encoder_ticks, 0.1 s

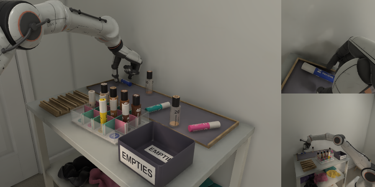R joints -19 47 56 -25 45 32, 868 288 851, 6 25 -97, 98 -21 1, 34, tips 21 28 177, 21 105 178, 9 62 105, -14 57 93, -30 55 85. Torso joints 348. Base. Camera 115 -455 1200, 71 60 -38, 65 -76 1
1827,2583,2682,1763,2560,2415,34,21,28,177,21,105,178,9,62,105,-14,57,93,-30,55,85,348,0,0,2048

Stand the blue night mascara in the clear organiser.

1825,2578,2705,1763,2536,2433,34,21,28,177,21,105,178,9,62,106,-14,57,93,-30,55,84,348,0,0,2048
